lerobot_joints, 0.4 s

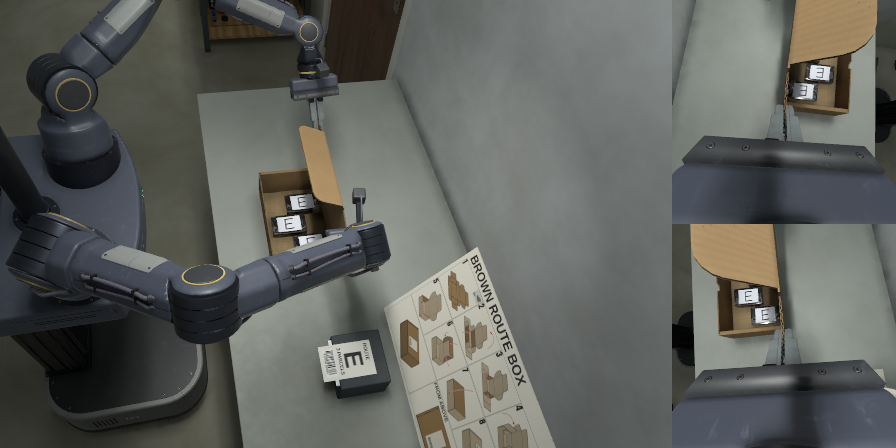R joints 29 57 43 68 -23 62 -82, 609 -163 201, 7 57 -82, 100 -5 5, 2. L joints 28 57 41 67 -21 62 -83, 612 157 201, 6 -58 -81, -100 -4 -5, 2. Torso joints 593. Base. Camera 341 -722 1177, 21 51 -84, 97 -22 12
{"right_j1.pos": 29.3, "right_j2.pos": 56.8, "right_j3.pos": 43.1, "right_j4.pos": 68.4, "right_j5.pos": -22.5, "right_j6.pos": 61.5, "right_j7.pos": -82.0, "right_grip.pos": 2, "left_j1.pos": 27.8, "left_j2.pos": 57.0, "left_j3.pos": 41.3, "left_j4.pos": 67.4, "left_j5.pos": -20.6, "left_j6.pos": 61.6, "left_j7.pos": -83.2, "left_grip.pos": 2, "t1.pos": 592.6, "forward.pos": 0.0, "left.pos": 0.0, "turn_left.pos": 0.0}

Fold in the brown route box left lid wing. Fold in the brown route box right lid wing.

{"right_j1.pos": 36.6, "right_j2.pos": 45.1, "right_j3.pos": 40.4, "right_j4.pos": 97.4, "right_j5.pos": -22.5, "right_j6.pos": 25.2, "right_j7.pos": -68.1, "right_grip.pos": 0, "left_j1.pos": 35.5, "left_j2.pos": 45.3, "left_j3.pos": 39.5, "left_j4.pos": 96.7, "left_j5.pos": -19.6, "left_j6.pos": 25.1, "left_j7.pos": -70.8, "left_grip.pos": 0, "t1.pos": 592.7, "forward.pos": 0.0, "left.pos": 0.0, "turn_left.pos": 0.0}
